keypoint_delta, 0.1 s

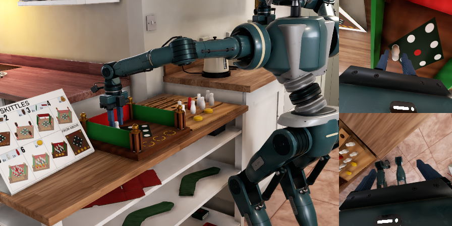R 462 246 1967, 0 100 0, 89 0 46, 110. L -227 479 1424, 0 100 0, 59 0 80, 35. Base. Camera 1295, -1 30 95, 100 4 0

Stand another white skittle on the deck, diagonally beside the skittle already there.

L500492500
